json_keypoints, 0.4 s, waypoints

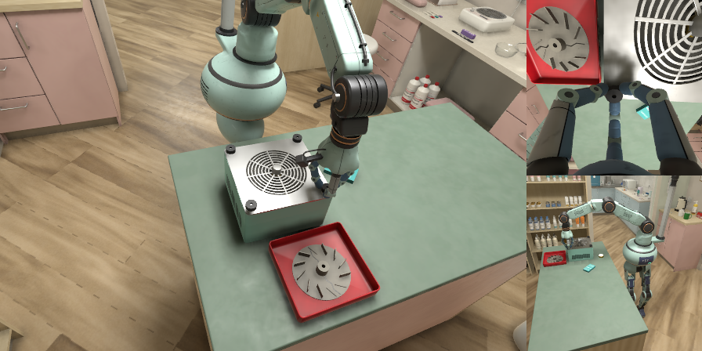R -69 -665 1004, 0 0 -100, 48 88 0, 20, tips 0 -18 146, 16 8 147, -15 10 146. Base. Camera -414 -1051 1560, 28 62 -74, 94 -34 7
{"arm": {"points": [-69.0, -665.2, 1124.4, -78.7, -682.6, 1004.4, -59.6, -647.5, 1004.5], "thumb": [0.0, -18.3, 146.1], "index": [15.8, 7.9, 146.6], "middle": [-15.2, 9.7, 146.2]}, "base": [0.0, 0.0, 0.000]}

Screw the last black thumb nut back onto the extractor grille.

{"arm": {"points": [-69.2, -665.2, 1124.4, -81.4, -667.4, 1004.4, -56.9, -662.7, 1004.4], "thumb": [0.0, -8.1, 142.0], "index": [0.3, 1.3, 138.5], "middle": [-2.5, 0.1, 139.1]}, "base": [-0.1, 0.0, 0.000]}
